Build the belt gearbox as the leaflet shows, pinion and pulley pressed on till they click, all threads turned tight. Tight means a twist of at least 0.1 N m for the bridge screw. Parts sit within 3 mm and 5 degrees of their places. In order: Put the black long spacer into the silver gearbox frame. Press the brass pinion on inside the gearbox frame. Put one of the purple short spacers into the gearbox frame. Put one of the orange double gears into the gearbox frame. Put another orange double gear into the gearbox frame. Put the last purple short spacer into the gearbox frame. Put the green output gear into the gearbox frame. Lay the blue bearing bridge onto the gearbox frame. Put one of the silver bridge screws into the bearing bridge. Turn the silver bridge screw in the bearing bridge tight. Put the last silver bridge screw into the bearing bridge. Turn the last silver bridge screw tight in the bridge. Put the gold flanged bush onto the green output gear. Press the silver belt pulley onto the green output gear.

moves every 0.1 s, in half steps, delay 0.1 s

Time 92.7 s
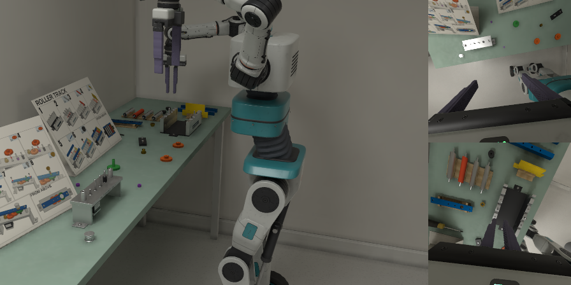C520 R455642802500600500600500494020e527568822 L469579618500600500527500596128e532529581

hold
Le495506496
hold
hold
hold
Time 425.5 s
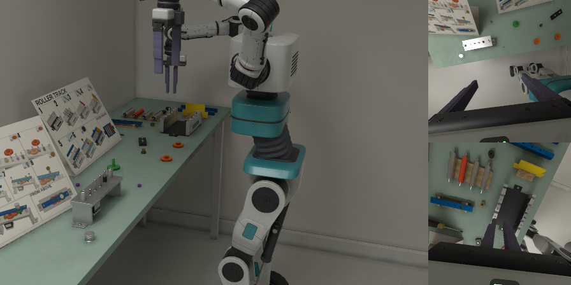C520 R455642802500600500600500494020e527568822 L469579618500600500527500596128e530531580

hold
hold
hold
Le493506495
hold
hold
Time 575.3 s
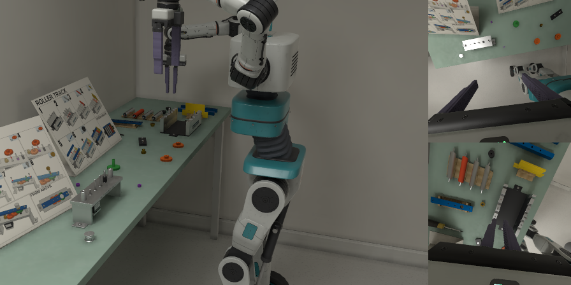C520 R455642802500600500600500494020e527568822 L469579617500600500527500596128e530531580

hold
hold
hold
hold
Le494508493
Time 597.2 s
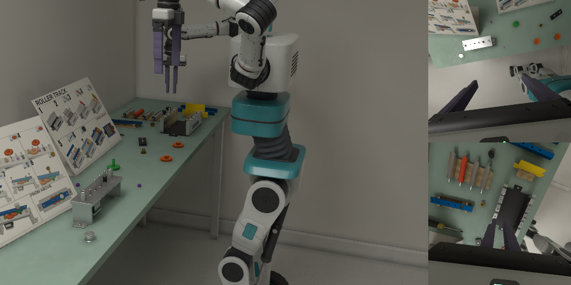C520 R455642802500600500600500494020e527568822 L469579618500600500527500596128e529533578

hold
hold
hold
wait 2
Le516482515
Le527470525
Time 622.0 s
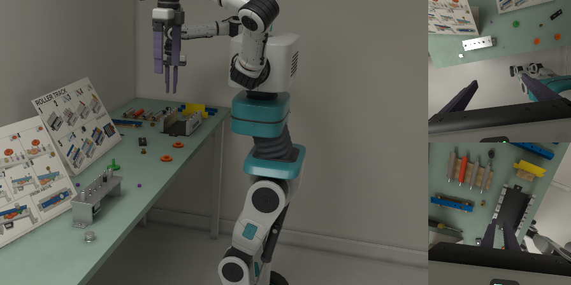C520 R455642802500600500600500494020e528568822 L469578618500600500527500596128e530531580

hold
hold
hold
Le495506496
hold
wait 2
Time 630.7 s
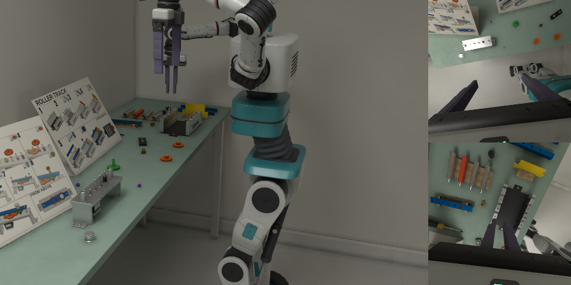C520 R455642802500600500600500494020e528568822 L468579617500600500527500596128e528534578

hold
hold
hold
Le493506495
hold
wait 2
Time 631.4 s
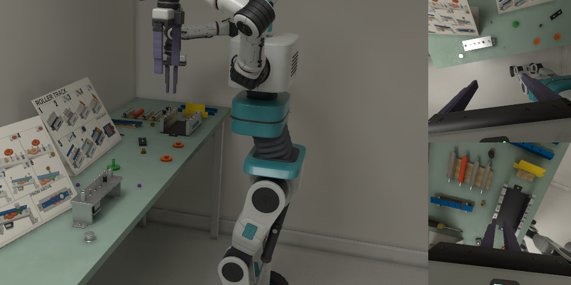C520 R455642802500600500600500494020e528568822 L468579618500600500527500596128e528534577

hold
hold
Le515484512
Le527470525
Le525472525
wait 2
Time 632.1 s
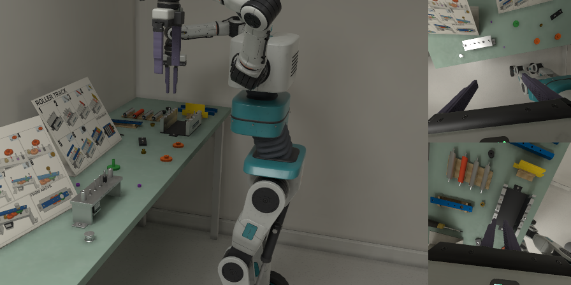C520 R455642802500600500600500494020e528568822 L469578618500600500527500596128e532530581

hold
hold
hold
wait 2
Le494508493
hold
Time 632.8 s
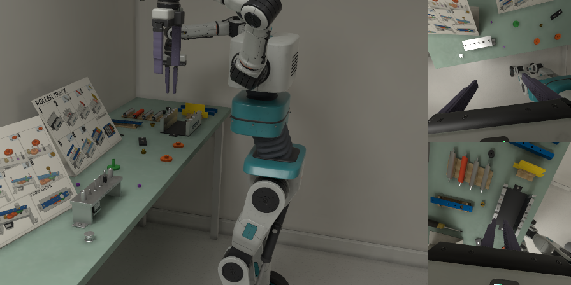C520 R455642802500600500600500494020e528568822 L468579618500600500527500596128e532529581

hold
hold
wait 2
Le494506493
hold
hold
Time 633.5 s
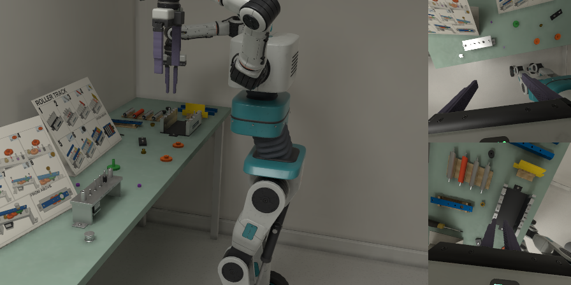C520 R455642802500600500600500494020e528568822 L469578618500600500527500596128e531531580

hold
hold
Le495506496
hold
Le494506493
hold
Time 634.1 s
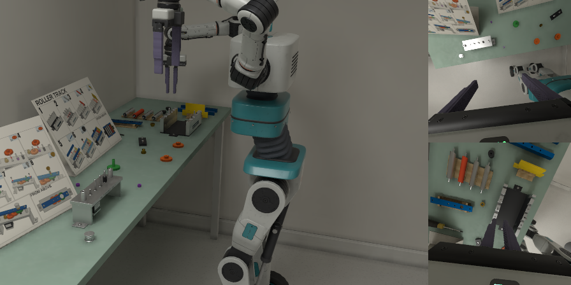C520 R455643802500600500600500494020e528568822 L468579618500600500527500596128e530532579

hold
hold
hold
hold
Le495506496
hold
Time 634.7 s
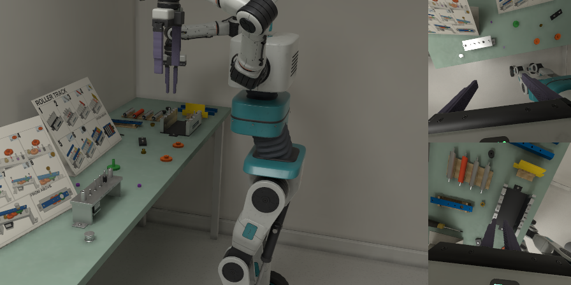C520 R455642802500600500600500494020e527568822 L469579618500600500527500596128e529533578

hold
hold
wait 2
Le493508495
hold
hold
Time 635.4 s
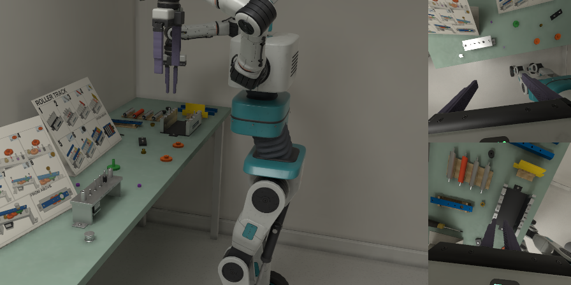C520 R455642802500600500600500494020e528568822 L469579618500600500527500596128e528534578

hold
hold
hold
Le511486511
Le524472522
Le525472525
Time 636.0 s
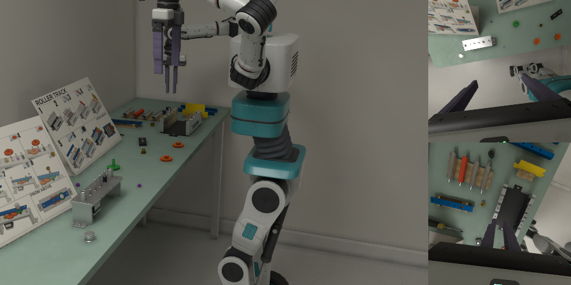C520 R455642802500600500600500494020e528568822 L468579617500600500527500596128e529533578

hold
hold
hold
hold
hold
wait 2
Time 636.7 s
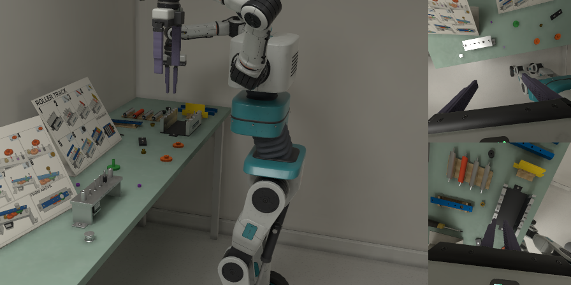C520 R455642802500600500600500494020e527568822 L469579618500600500527500596128e532530581

Le494506493
hold
hold
hold
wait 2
Le494506493
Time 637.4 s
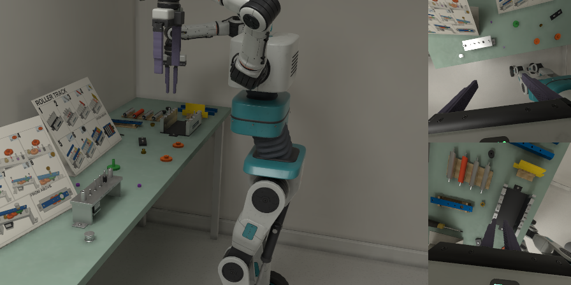C520 R455642802500600500600500494020e527568822 L469579618500600500527500596128e531530581

hold
hold
hold
hold
Le493508495
hold
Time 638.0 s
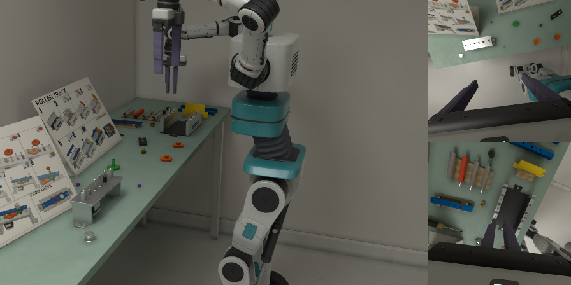C520 R455642802500600500600500494020e527568822 L469579618500600500527500596128e530531580

hold
hold
hold
Le494506493
hold
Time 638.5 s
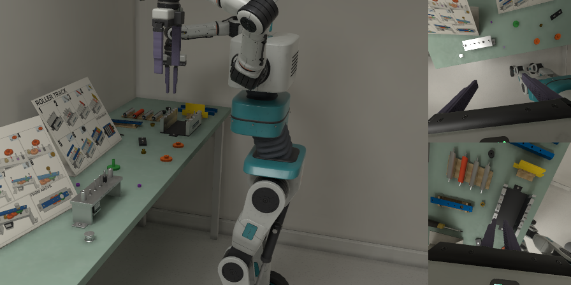C520 R455642802500600500600500494020e528568822 L468578618500600500527500596128e530532579

hold
hold
hold
Le493508495
hold
hold
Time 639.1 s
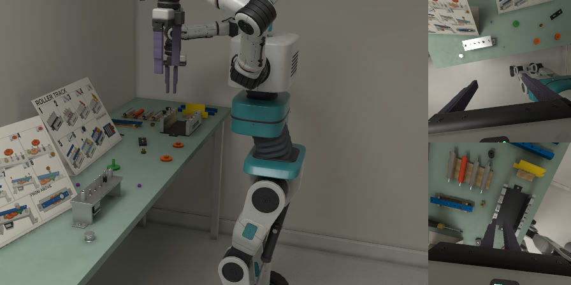C520 R455643802500600500600500494020e527568822 L469579618500600500527500596128e528534578

hold
hold
hold
Le508490507
Le520476521
Le525472525
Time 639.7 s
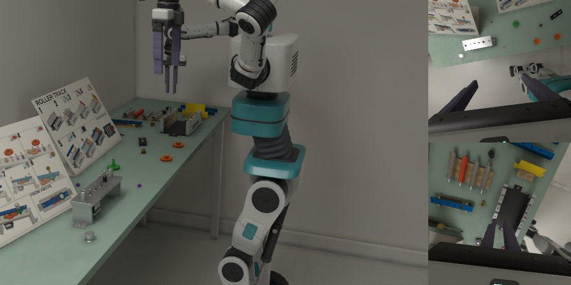C520 R455642802500600500600500494020e528568822 L468579617500600500527500596128e529533578

hold
hold
hold
hold
hold
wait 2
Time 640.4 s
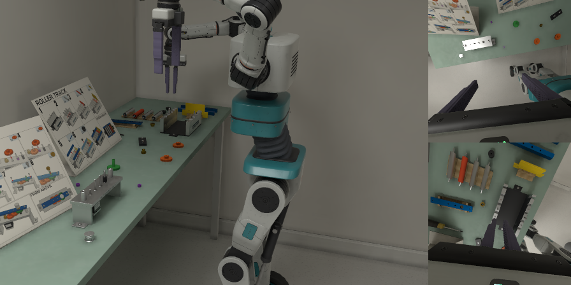C520 R455642802500600500600500494020e527568822 L469579618500600500527500596128e532530581

Le494506493
hold
hold
hold
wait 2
Le494508493
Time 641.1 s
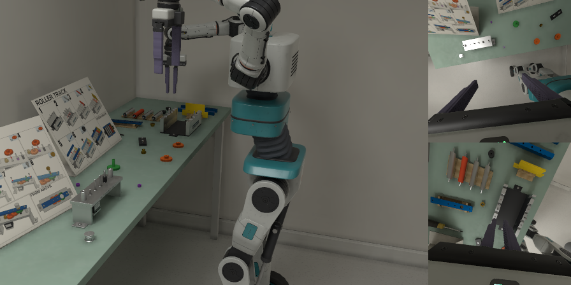C520 R455642802500600500600500494020e527568822 L469579618500600500527500596128e531530580

hold
hold
hold
hold
Le495506496
hold
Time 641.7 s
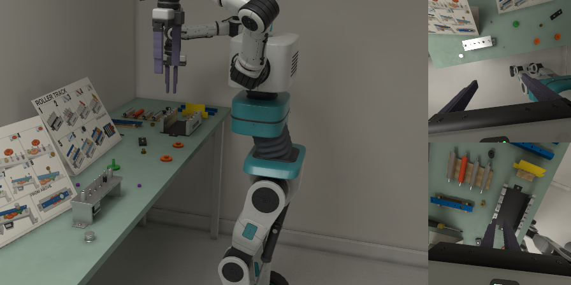C520 R455642802500600500600500494020e527568822 L469579618500600500527500596128e530531580

hold
hold
Le495504496
hold
Le494508493
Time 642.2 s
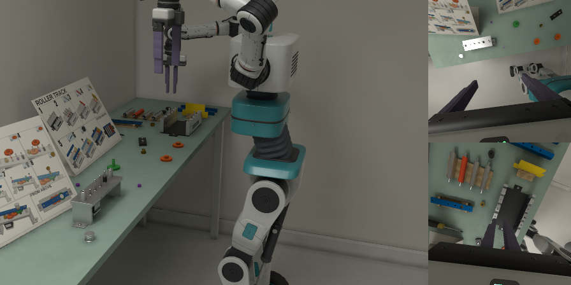C520 R455642802500600500600500494020e528568822 L468578618500600500527500596128e529532579

hold
hold
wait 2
Le495506496
hold
hold
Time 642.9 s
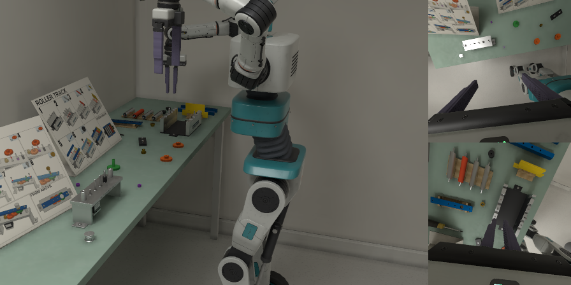C520 R455642802500600500600500494020e528568822 L469579618500600500527500596128e528534578

hold
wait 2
Le514482514
Le527468525
Le524474522
hold
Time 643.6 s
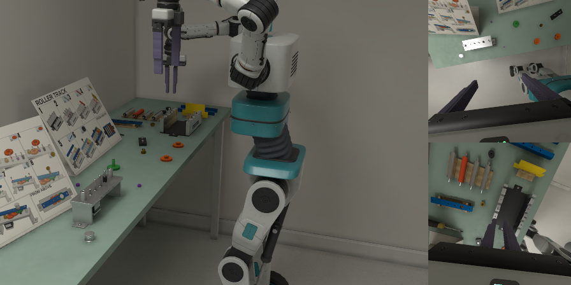C520 R455642802500600500600500494020e527568822 L468579617500600500527500596128e531531580

hold
hold
hold
Le494506493
hold
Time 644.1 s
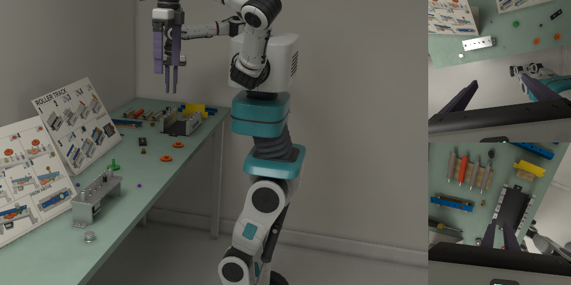C520 R455642802500600500600500494020e527568822 L469579618500600500527500596128e532529581

hold
hold
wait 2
Le494508493
hold
hold
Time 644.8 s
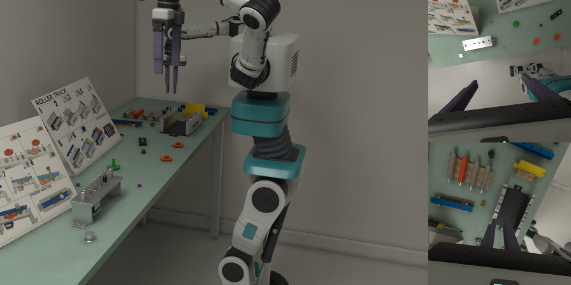C520 R455642802500600500600500494020e527568822 L469579618500600500527500596128e531531580

hold
hold
Le493506495
hold
Le494508493
hold
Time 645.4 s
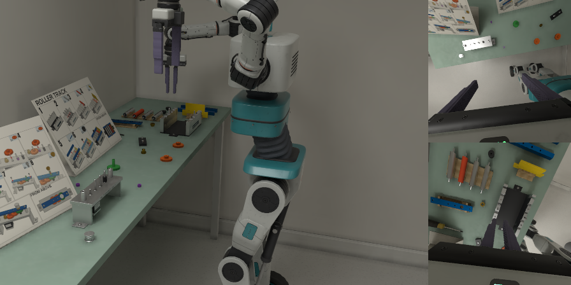C520 R455642802500600500600500494020e528568822 L468579617500600500527500596128e530532579

hold
hold
hold
Le495506496
hold
hold
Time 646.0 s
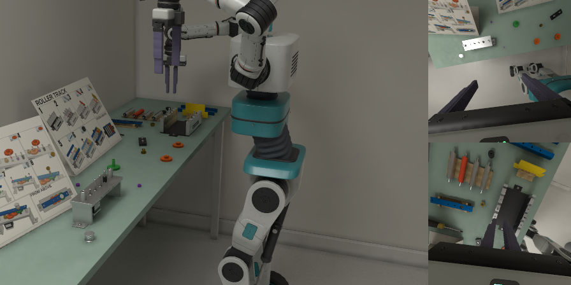C520 R455643802500600500600500494020e527568822 L469579618500600500527500596128e529533578

hold
hold
hold
Le493506495
hold
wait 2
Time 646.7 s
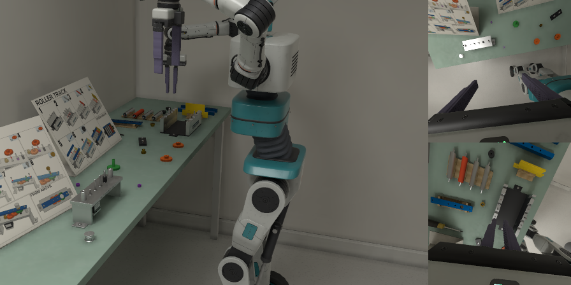C520 R455642802500600500600500494020e528568822 L468578618500600500527500596128e528534577

hold
Le514484514
Le527470525
Le524472522
hold
hold
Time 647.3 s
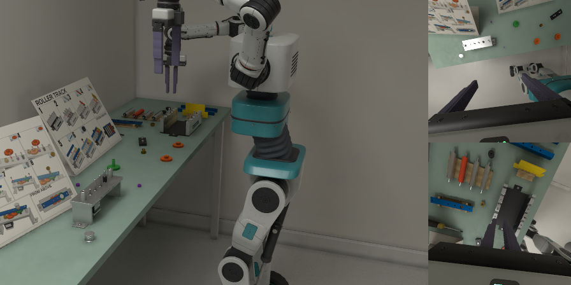C520 R455642802500600500600500494020e527568822 L469578618500600500527500596128e532530581

hold
hold
hold
hold
Le495506496
hold
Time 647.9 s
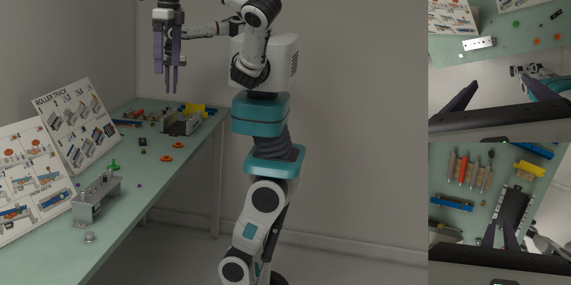C520 R455642802500600500600500494020e527568822 L469579618500600500527500596128e532529581

hold
hold
hold
Le495506496
hold
Le492508493
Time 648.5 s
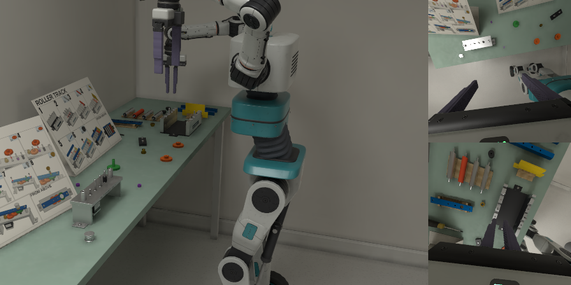C520 R455642802500600500600500494020e528568822 L469579618500600500527500596128e531531580

hold
hold
hold
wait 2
Le495506496
hold
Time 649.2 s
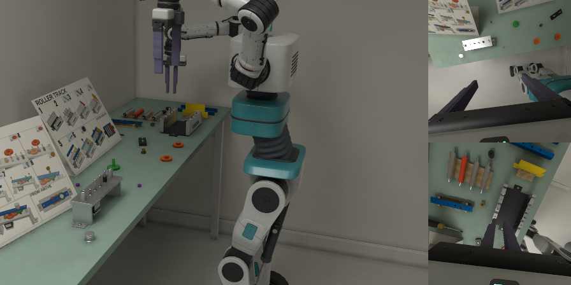C520 R455642802500600500600500494020e528568822 L469579618500600500527500596128e530532579

hold
hold
hold
Le495504496
hold
hold
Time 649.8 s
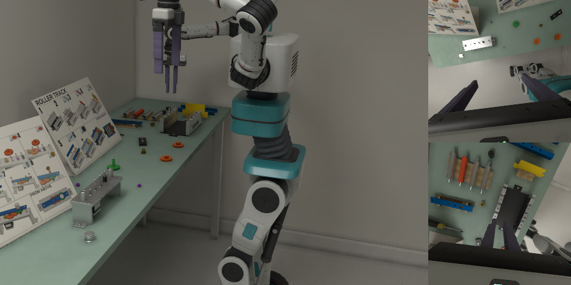C520 R455642802500600500600500494020e528568822 L468579618500600500527500596128e529533578

hold
Le495506496
hold
hold
Le495504496
hold
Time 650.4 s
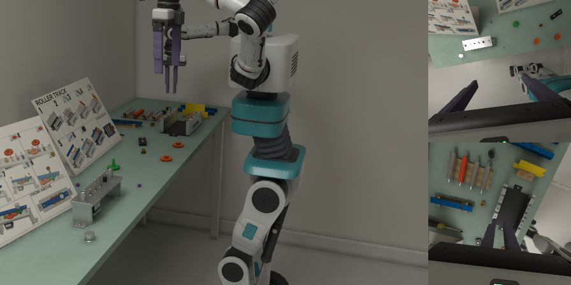C520 R455642802500600500600500494020e527568822 L468579617500600500527500596128e528534578

hold
hold
hold
Le513484511
Le525470525
Le525472525
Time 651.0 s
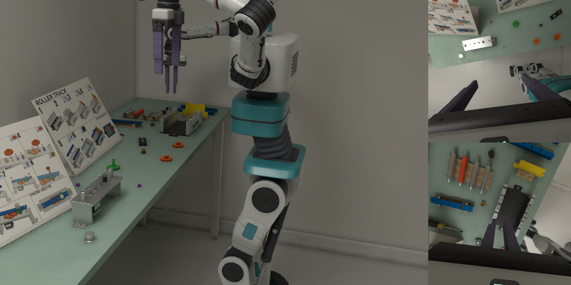C520 R455642802500600500600500494020e527568822 L468579617500600500527500596128e529533578

hold
hold
hold
hold
hold
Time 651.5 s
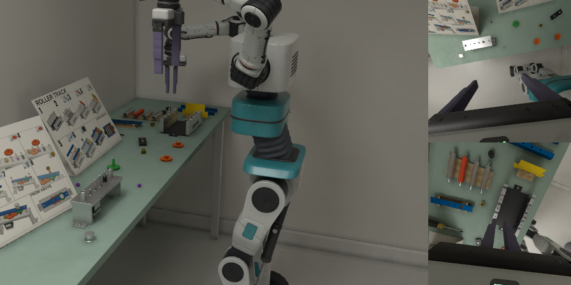C520 R455642802500600500600500494020e527568822 L468579617500600500527500596128e532529581

Le494508493
hold
hold
hold
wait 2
Le494506493
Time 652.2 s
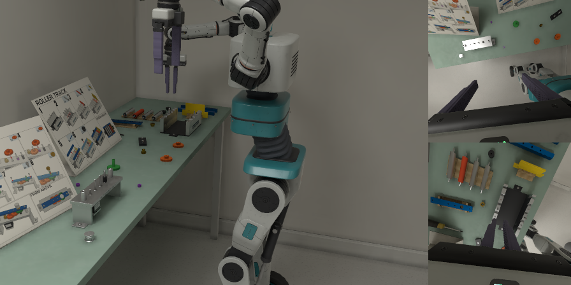C520 R455642802500600500600500494020e528568822 L469579618500600500527500596128e531530580

hold
hold
hold
hold
Le495506496
hold
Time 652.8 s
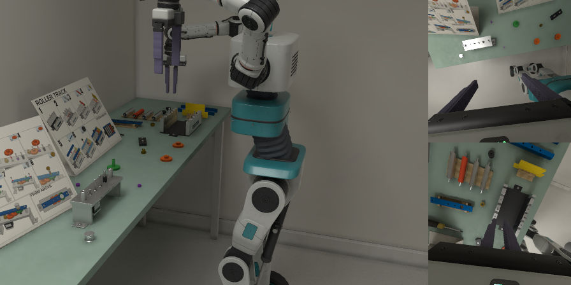C520 R455642802500600500600500494020e527568822 L469579618500600500527500596128e530531580

Le493508495
hold
hold
hold
hold
hold
